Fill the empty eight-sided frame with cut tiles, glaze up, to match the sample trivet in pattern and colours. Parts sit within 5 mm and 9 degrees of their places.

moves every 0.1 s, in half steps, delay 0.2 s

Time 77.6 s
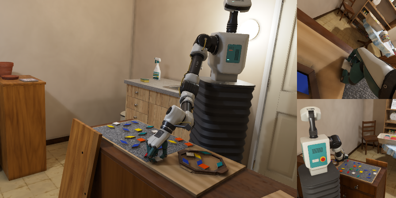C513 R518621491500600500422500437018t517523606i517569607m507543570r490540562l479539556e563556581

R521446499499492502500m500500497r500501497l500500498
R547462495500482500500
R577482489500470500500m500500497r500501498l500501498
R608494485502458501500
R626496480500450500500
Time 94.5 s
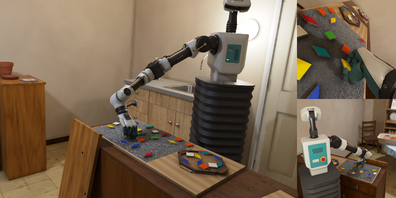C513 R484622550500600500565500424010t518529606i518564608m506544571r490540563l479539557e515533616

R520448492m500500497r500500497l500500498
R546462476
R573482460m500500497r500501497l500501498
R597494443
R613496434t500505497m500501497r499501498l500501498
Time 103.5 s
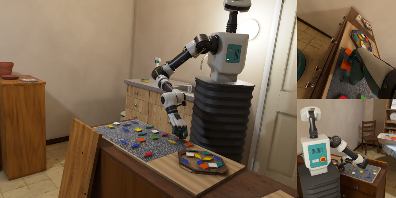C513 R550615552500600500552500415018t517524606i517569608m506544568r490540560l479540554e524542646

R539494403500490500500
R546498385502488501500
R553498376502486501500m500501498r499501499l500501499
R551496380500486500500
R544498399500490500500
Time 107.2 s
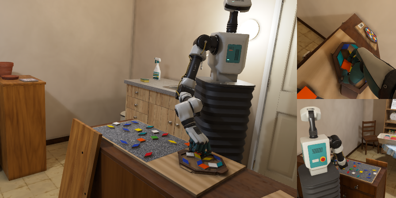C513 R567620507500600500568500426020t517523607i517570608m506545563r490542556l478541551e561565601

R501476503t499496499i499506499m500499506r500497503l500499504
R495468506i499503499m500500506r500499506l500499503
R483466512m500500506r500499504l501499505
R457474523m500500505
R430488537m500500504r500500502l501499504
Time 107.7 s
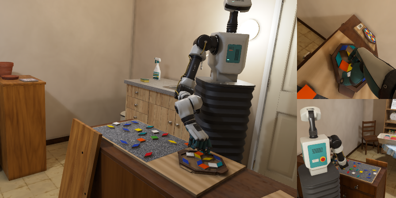C513 R566614508500600500568500426028t516518606i516576607m506544570r490540562l478540556e558565603

R404496550500502500500r500500502l500500502
R387496562500504500500r500500502
R378496566500504500500m500500501r500500502
R375496567500504500500r500500502
R374496565
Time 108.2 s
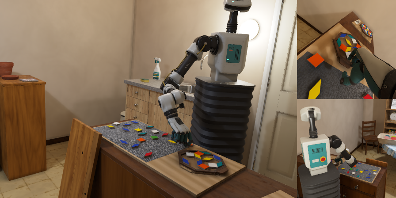C513 R540613521500600500566500425028t516518606i516576607m506544574r490540565l478539559e533554616

R378496562500504500500
R387496557
R400498553
R418506544500502500500
R439514532
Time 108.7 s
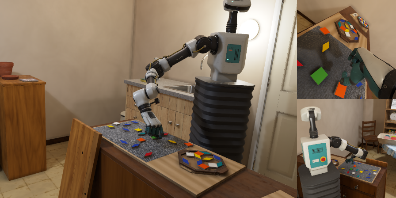C513 R509613537500600500564500423027t516518606i516576607m506544574r490540566l478539559e513531624

R461522521
R479526512
R493522505502502501500
R501514503
hold
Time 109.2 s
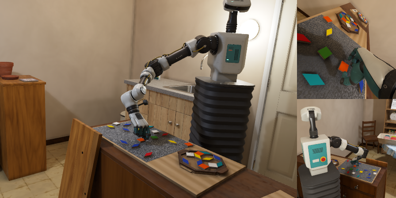C513 R499619542500600500563500422027t516518606i516576607m506544574r490540566l478539559e514533622

R502498501500500500500
hold
hold
hold
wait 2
R504496500
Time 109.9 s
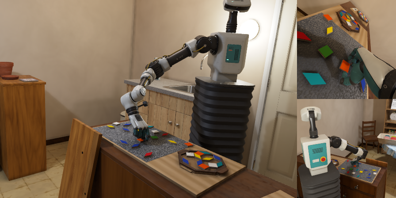C513 R499620542500600500563500422027t516518606i516576607m506544574r490540566l478539559e515534622

hold
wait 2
R502506501t501505500i501495500
R502514501
hold
Ri500496500
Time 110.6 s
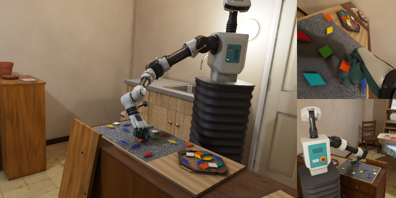C513 R499621542500600500563500422024t516520606i517574607m506544574r490540566l478539559e516535621

Rt500501500i500496501
Rt499498500i500496500
Rt500499500i500499500
Rt500502499i500498498m500500497r500501498l501500498
Rt501505499i501497498r500500497
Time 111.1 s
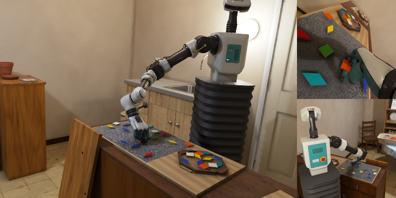C513 R499622542500600500563500422020t516521606i517569608m506544574r490540566l478539559e516536621

R502494501m500500497r500500497l501500497
R502482501t501506499i501494499m500500497r500500497
R503466499m500500497r500500497l500500498
R509452496t500506498i501493498m500500497r500500497l500500498
R517448488m500500497r500500497l500500498
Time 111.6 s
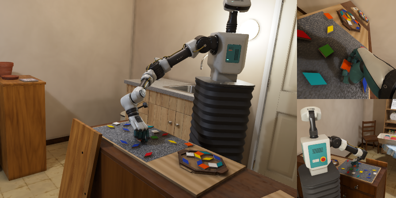C513 R499620542500600500563500422018t517523606i517568607m506544570r490540562l479539556e514533622

R538462470m500500497l500501498
R556482450500498500500m500500497r500501497l500501498
R579494430
R593498417500498500500m500501498l500501498
R599498409m500501498r499501499
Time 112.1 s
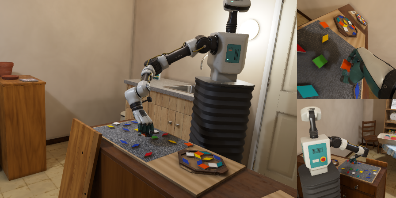C513 R507612535500600500563500423018t517524607i517569608m506544565r490541558l479540553e516535620

R599496409500498500500
R599496409
R598496410499498502500r500502499
R592496418499498502500
R582496429
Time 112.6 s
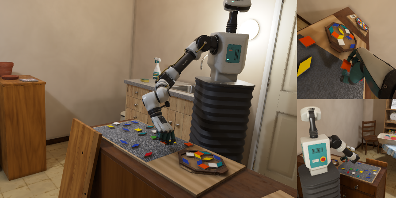C513 R533612511501600500565500424018t517524607i517569608m506545563r490542556l478541551e539554601

R564502443
R549508455
R534512472
R521512486
R509510496
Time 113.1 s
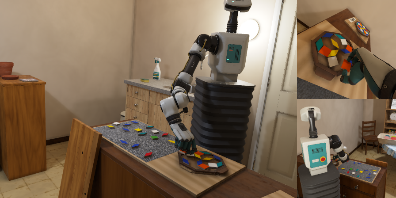C513 R550614494500600501565500424018t517524607i517569608m506545563r490543556l478541551e555555586

R504506500
hold
hold
hold
R501496503500498500500
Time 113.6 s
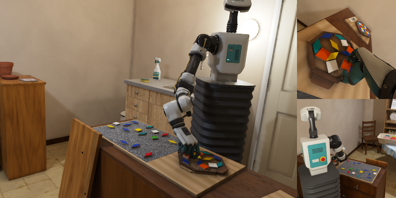C513 R552617493500600500565500424018t517524607i517569608m506545563r490543556l478541551e556555584

hold
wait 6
R503498504500504500500
R504502506500508500500
R504510504
R503514504
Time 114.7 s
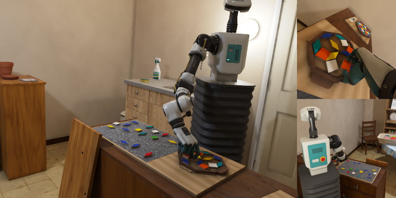C513 R551617493500600500564500424018t517524607i517569608m506545563r490543556l478541551e556556585

R501508503
hold
hold
R501498503t500504499i501494498
Rt500501500i500498500
R502498501t500499500i500501500
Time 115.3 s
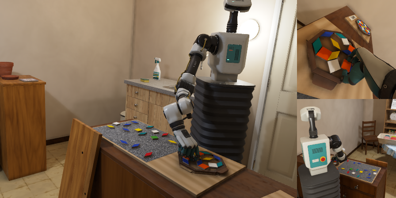C513 R552620493500600500563500422018t517524607i517569608m506545563r490543556l478541551e557556585

R504496502t500497500i500503500
R504486502
R501476503
R493466505499502502500i499501500m500499504r500498504l500500502
R482464513m500499506r500499503l500499503
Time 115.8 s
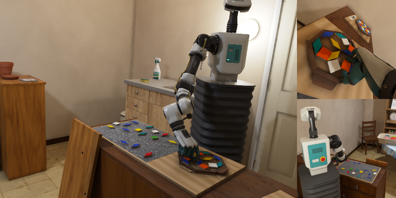C513 R552619493500600500563500422022t517521607i517571608m506545563r490543556l478541551e556556585

R455474527500504500500t499501500m500500506r500498507l501498506
R426486541500506500500m500500506r500500504
R395494555500510500500m500500505r500500504l500500503
R377496564500512500500m500499504r500500502l500500502
R370496567501512498500r500500502l500500502
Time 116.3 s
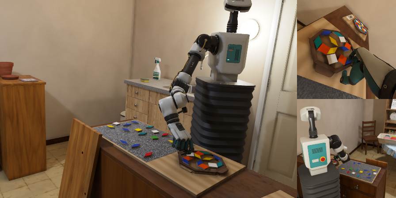C513 R540613499499600500560500420022t517521607i517572608m506544571r490541563l479539557e544554594

R370496569500512500500m500500501
R378496565498510499500r500499501
R391498557500510500500r500499501
R410504547500508500500
R433512536500506500500
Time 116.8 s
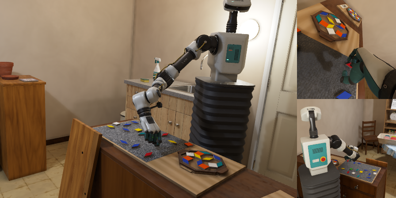C513 R507613516500600500552500414021t517522607i517572608m506544574r490541565l478539559e525543606

R457522523500504500500
R478526513
R495520506
R501512503
hold
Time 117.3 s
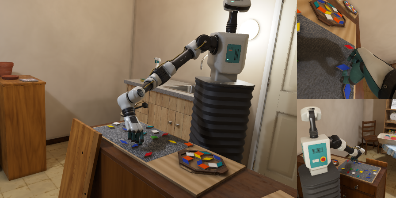C513 R493619523501600500548500412021t516522607i517572608m506544574r490540566l478539559e525541601

hold
hold
hold
R504504504499502502500t501505500i501495500
R504512504
Ri501495500
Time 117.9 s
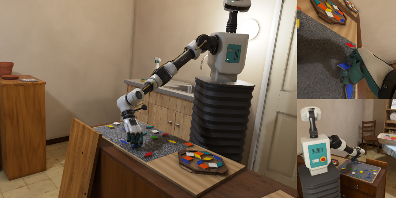C513 R493620523500600500548500412021t517522607i517572608m506544574r490540566l478539559e525541601

R504496500500500500500i500495500
R504494502t500501500i500495500
Rt500502500i500495500
Ri500499499
Rt500501498i501498498
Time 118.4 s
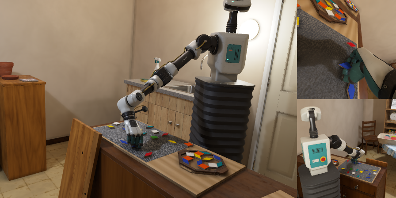C513 R493622523500600500547500412012t517527607i518564608m506544574r490540566l478539559e526542600

Rt500503498i501496498m500500497r500500498l501500498
Rt500505497i501494497r500500497
Rm500500497l501500497
R503492504t501505498i501493497m500500497r500500497
R503480504m500500497r500500497l500500498
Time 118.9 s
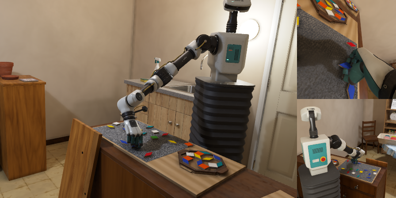C513 R493622523500600500547500412010t517528606i518563608m506544571r490540563l479539557e526542600

R504466502t500505498m500500497l500500498
R511452496500502500500i501492497m500500497r500500497l500501498
R522448491500504500500
R546462476500508500500m500500497r500501497l500501498
R571482460500514500500
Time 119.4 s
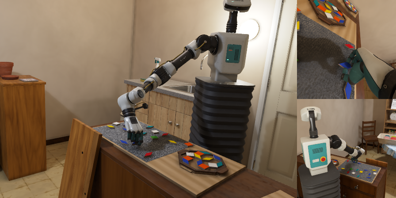C513 R494615523500600500547500412010t518529607i518563608m506544567r490540559l479540554e522540607

R601494441500520500500
R618498429500522500500m500501498r499501499l500501498
R628496423500524500500
R626496422500526500500
R628496423500526500500r500502499
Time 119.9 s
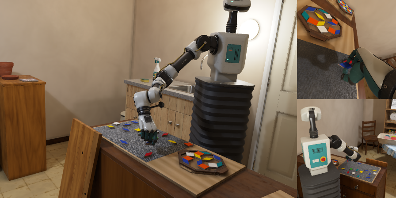C513 R516613509500600500533500406010t518529607i518563608m506544563r490541557l478541551e534552604

R625496424499526502500
R624498426499526502500
R624498426499524502500
R615496430499522502500
R602496439499520502500
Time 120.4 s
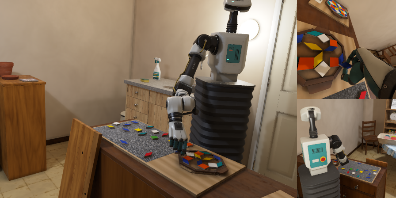C513 R549613489501600501510500400010t518529607i518563608m506545563r490543556l478542551e565561588

R581502453499516502500
R565508463499512502500
R540512478499508502500
R524514487498506499500
R511512496
